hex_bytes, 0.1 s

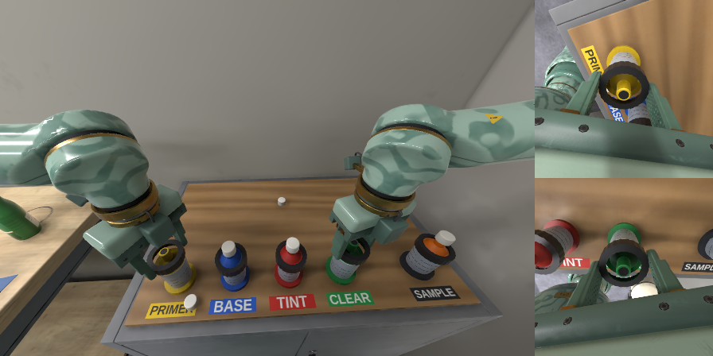R 160 307 185, 0 100 0, 95 0 32, 58. L -184 308 168, 0 100 0, 45 0 89, 58. Base. Camera 419, 0 62 79, 100 0 0

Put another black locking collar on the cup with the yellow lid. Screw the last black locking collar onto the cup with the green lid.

8008008008008008008F07F98008238008008008F0800800800
